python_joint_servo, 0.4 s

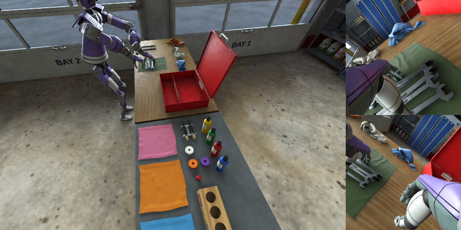R joints -42 117 16 129 23 -40 97, 392 -275 967, 0 0 -100, 100 6 0, 34, tips 15 22 125, 21 71 125, 4 71 125, -12 72 122. L joints 78 9 -101 85 27 -73 93, 479 -68 874, 2 0 -100, -100 0 -2, 96, tips 15 10 124, 21 -101 125, 4 -104 125, -12 -103 122. Torso joints 519. Base. Camera 578 -1569 1734, 6 64 -76, 99 -12 -2
right.servo_j([-0.725, 2.045, 0.282, 2.245, 0.404, -0.692, 1.686])
right.gripper.move(0.034)
right.move_thumb(0.015, 0.022, 0.125)
right.move_index(0.021, 0.071, 0.125)
right.move_middle(0.004, 0.071, 0.125)
right.move_ring(-0.012, 0.072, 0.122)
left.servo_j([1.358, 0.157, -1.763, 1.482, 0.465, -1.268, 1.629])
left.gripper.move(0.096)
left.move_thumb(0.015, 0.010, 0.124)
left.move_index(0.021, -0.101, 0.125)
left.move_middle(0.004, -0.104, 0.125)
left.move_ring(-0.012, -0.103, 0.122)
torso.move(0.519)
base.move(0.000, 0.000, 0.000)

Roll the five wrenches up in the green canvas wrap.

right.servo_j([-0.725, 2.045, 0.282, 2.244, 0.405, -0.691, 1.686])
left.servo_j([1.361, 0.155, -1.769, 1.481, 0.467, -1.265, 1.634])
left.gripper.move(0.070)
left.move_thumb(0.015, -0.004, 0.126)
left.move_index(0.021, -0.091, 0.126)
left.move_middle(0.004, -0.099, 0.125)
left.move_ring(-0.012, -0.094, 0.122)
